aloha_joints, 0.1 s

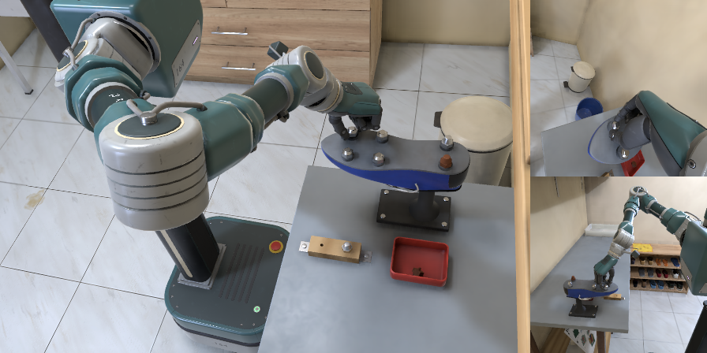R joints 117 43 -125 133 -123 41 -117, 419 -17 204, 0 0 -100, 73 68 0, 6, tips 15 31 125, 16 60 126, 6 43 74, -10 41 66, -22 39 60. Torso joints 724. Base. Camera 545 -635 896, -29 55 -78, 95 28 -16
[2.045, 0.746, -2.188, 2.326, -2.139, 0.721, -2.038, 0.06, 0.015, 0.031, 0.125, 0.016, 0.060, 0.126, 0.006, 0.043, 0.074, -0.010, 0.041, 0.066, -0.022, 0.039, 0.060, 0.724, 0.000, 0.000, 0.000]

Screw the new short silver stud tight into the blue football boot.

[1.975, 0.681, -2.093, 2.378, -2.247, 1.037, -1.605, 0.00, 0.016, 0.048, 0.120, 0.018, 0.047, 0.121, 0.006, 0.043, 0.071, -0.010, 0.041, 0.063, -0.021, 0.039, 0.058, 0.724, 0.000, 0.000, 0.000]
